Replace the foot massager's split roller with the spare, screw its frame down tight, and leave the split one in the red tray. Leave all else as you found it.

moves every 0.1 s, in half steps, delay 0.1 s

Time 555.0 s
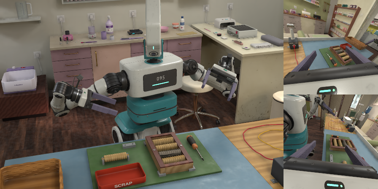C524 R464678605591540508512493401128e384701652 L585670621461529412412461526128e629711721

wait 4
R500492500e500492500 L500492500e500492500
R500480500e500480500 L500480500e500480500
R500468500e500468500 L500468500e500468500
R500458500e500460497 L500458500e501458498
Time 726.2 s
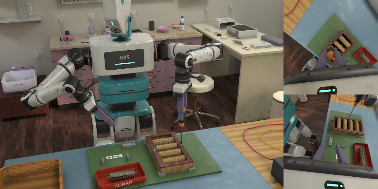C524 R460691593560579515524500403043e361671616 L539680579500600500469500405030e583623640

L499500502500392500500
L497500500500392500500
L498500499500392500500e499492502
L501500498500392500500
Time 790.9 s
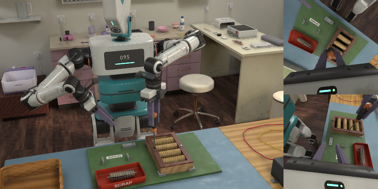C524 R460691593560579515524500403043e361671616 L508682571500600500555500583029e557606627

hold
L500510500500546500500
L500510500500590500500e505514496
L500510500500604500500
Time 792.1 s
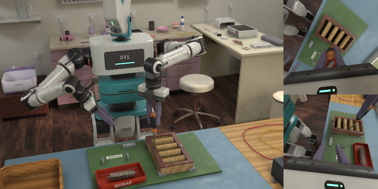C524 R460691593560579515524500403043e361671616 L508682571500600500576500436029e559613625

L499510502502604501500e507518497
L500508500502606501500e507518497
L502508501502606501500e507518497
L502508501502606501500e505520496
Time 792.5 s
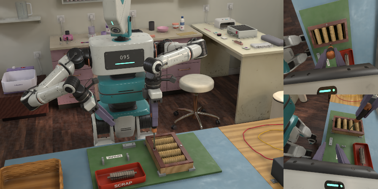C524 R460691593560579515524500403043e361671616 L508682571501600499518499402029e560615625

L500508503502606501500e504514498
L502510501502606501500e504514498
L502510501502606501500e506514499
L502508501502606501500
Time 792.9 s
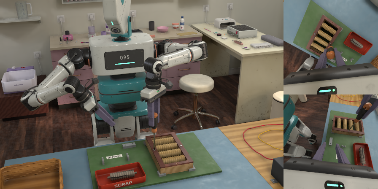C524 R460691593560579515524500403043e361671616 L508682571500600499443499418029e561618625

L500508500503606500500
L500508500503606500500
L500510503502606501500e503508500
L502510501502604501500
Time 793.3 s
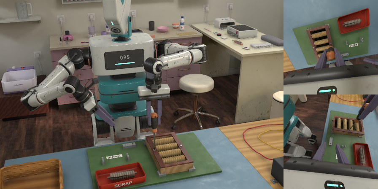C524 R460691593560579515524500403043e361671616 L508682571500600500400500493029e561621624

L502510501500598500500
L502510501501562498500
L502508501503522500500
hold
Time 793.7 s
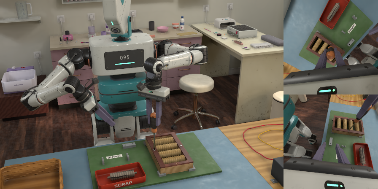C524 R460691593560579515524500403043e361671616 L508683571500600499416500555029e562622624

hold
L502500501501496498500
L502490501503482500500
L502490501502446501500
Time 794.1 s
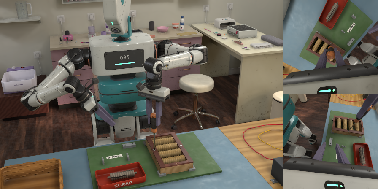C524 R460691593560579515524500403043e361671616 L508682571500600499416500555029e561622624

L499494502500412500500e497488500
L500498500500396500500
L500498500500392500500e499488502
L502502501500392500500
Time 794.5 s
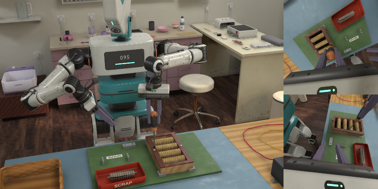C524 R460691593560579515524500403043e361671616 L508681571500600500400500499029e561620624

L499500502500392500500e499484504
L499500502500392500500
L500498500500392500500
L500500500500392500500e498486503
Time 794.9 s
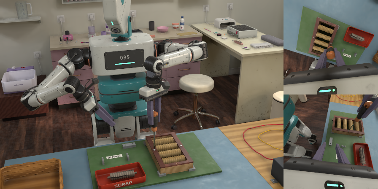C524 R460691593560579515524500403043e361671616 L508681571500600500434500425029e561617625

L500500500500392500500
L497500500500392500500
L497500500502392501500e494488501
L498500499502392501500
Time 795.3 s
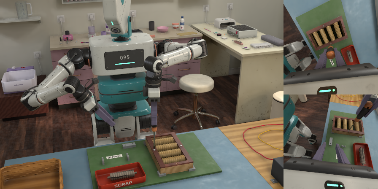C524 R460691593560579515524500403043e361671616 L508681572500600499511499401029e561615625

L500500500500392500500e495482504
L500500500500392500500
L500498500500392500500
L500500500502392501500e493486503
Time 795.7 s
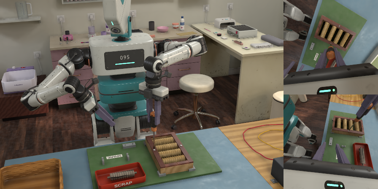C524 R460691593560579515524500403043e361671616 L508681571500600500581500441029e560611626

L500500497500392500500
L500500497500392500500
L500500500500392500500e494482505
L500500500500392500500
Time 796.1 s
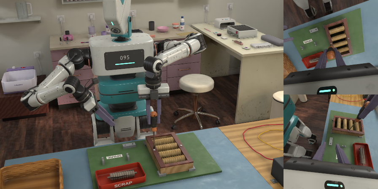C524 R460691593560579515524500403043e361671616 L507681571500600500598500520029e558609626

L500500500500396500500e492482504
L501508498500424500500
L500516500500456500500
L500514500500480500500
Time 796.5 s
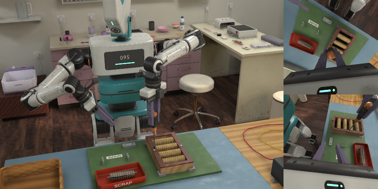C524 R460691593560579515524500403043e361671616 L508682571500600500560500580029e556605627

hold
hold
L502510501500546500500
L502510501500590500500e510516497
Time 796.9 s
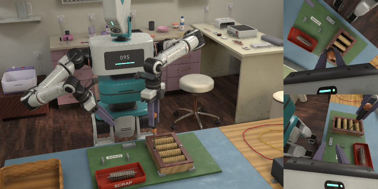C524 R460691593560579515524500403043e361671616 L507682571500600500552500585029e556605627

L500510500502604501500e508518496
L500510500502606501500e508518496
L500510500500606500500e508518496
L499510502500606500500e510520497
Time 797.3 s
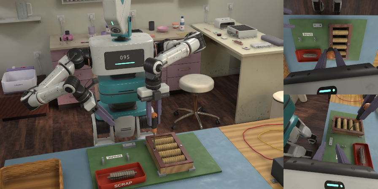C524 R460691593560579515524500403043e361671616 L508683571500600500596500529029e558608626

L500510500502606501500e510522497
L500510500502606501500e510520497
L499510502500608503500e510520497
L500510503499604502500e510518497
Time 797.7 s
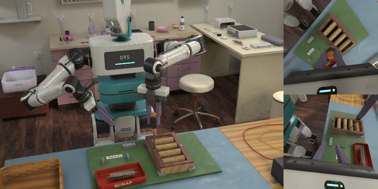C524 R460691593560579515524500403043e361671616 L508683571501600500589499454029e559611626

L499510502500580500500
L499510502502556501500
L499510502502546501500
L500500500500486500500
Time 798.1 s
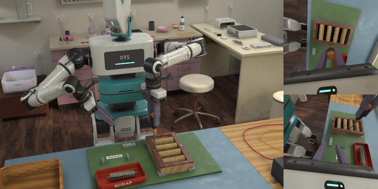C524 R460691593560579515524500403043e361671616 L508683571501600500550499414029e560614625

hold
hold
L500500500500500500500
hold
L500502500
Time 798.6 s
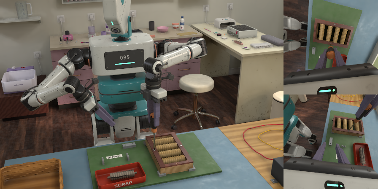C524 R460691593560579515524500403043e361671616 L508683571501600500556499417029e560614625

L500506500
L500508500500518500500e500500500
L500508500500548500500e500500500
L501508498500568500500
L500508500500576500500
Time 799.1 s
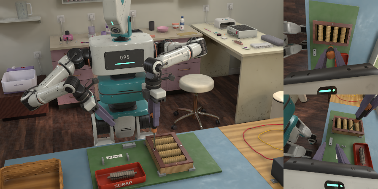C524 R460691593560579515524500403043e361671616 L508683571501600499542499409029e560614625

L500508500500582500500
L500508500500584500500
L500508500500568500500e503506500
L500508500500538500500
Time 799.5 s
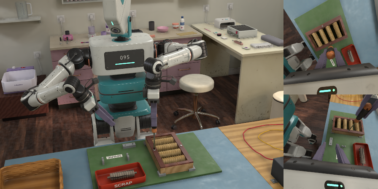C524 R460691593560579515524500403043e361671616 L508683571500600499489500401029e561617625

hold
hold
L500508500500498500500
L500506500500488500500
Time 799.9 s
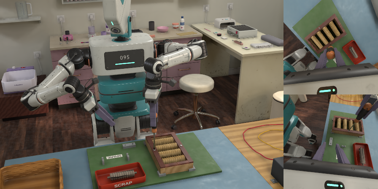C524 R460691593560579515524500403043e361671616 L508683571500600499477500403029e561616625

L500500500500490500500
L500492500
L500482500500498500500
L500476500500504500500
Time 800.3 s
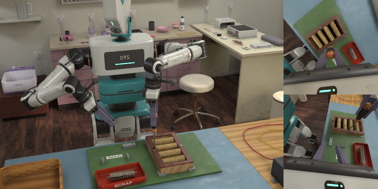C524 R460691592560579515524500403043e361671616 L508682571500600500483500401029e560616625

L500486500500536500500
L502496501500570500500e501502498
L503500500500584500500
L501500498498580499500
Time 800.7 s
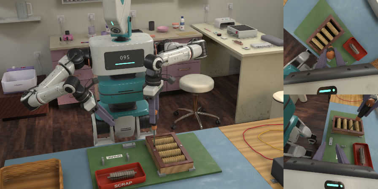C524 R460691593560579515524500403043e361671616 L508679571500600500465500406029e560615625

L504500501497550498500
L512498504493520495500
L523496506484508491500
L533496509478506489500e536478528
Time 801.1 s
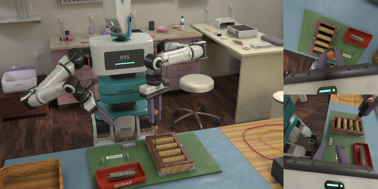C524 R460691592560579515524500403043e361671616 L509679571502600497425499434029e562616626

L542498510473508486500e545480534
L546500511470510484500e548488536
L549506510470512484500e547492538
L549510510470510484500
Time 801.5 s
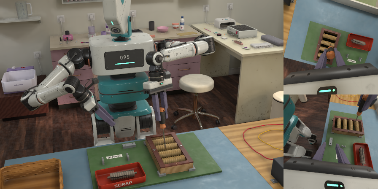C524 R460691593560579515524500403043e361671616 L518678574512596476421494439029e572613633

L548514512470510484500
L547518513470510484500
L547522513470510484500
L545524512468510483500
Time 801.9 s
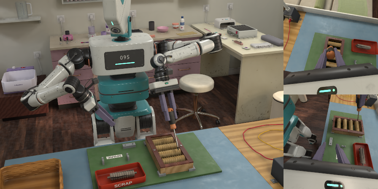C524 R460691593560579515524500403043e361671616 L529681576521585452415491448029e582614642

L546526511468510483500
L546528511468510483500
L545530512468512483500
L544530514467512484500
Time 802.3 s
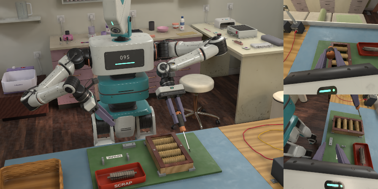C524 R460691593560579515524500403043e361671616 L539688579526568432410492457029e590620649

L542530513467510484500
L542532513467510484500e534570546
Re497496500 L542534513467510484500e534584563
L543534516467510484500e530582572
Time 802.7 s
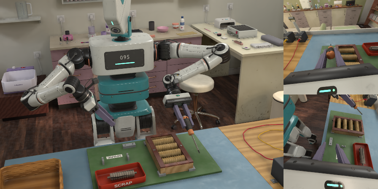C524 R460691592560579515524500403043e361671616 L549695583527546415406494467029e597633658

L535538520470510484500e518572564
L526542526472508485500e507566549
L512550535475506490500e499564533
L502556543480504493500e489566522
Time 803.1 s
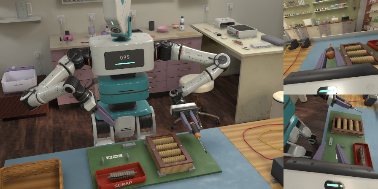C524 R460691593560579515524500403043e361671616 L557704588525522406403499474029e601650671

L492558546483502496500e484568516
L489558546487502498500e480566515
L491550537491500499500e480554508
L493540524494500498500e484540506
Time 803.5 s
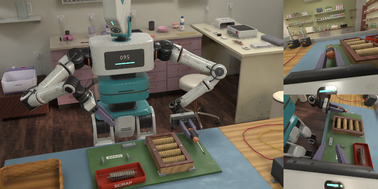C524 R460691593560579515524500403043e361671616 L556717598523509403403500477029e598665676

L498528510e489526509
L500520503e494516508
L500512500e498508503
L498506499500500500523
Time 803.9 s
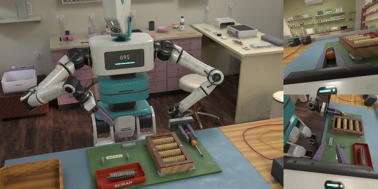C524 R460691593560579515524500403043e361671616 L555724601523506403403500476029e595671677

L498502499
hold
hold
hold
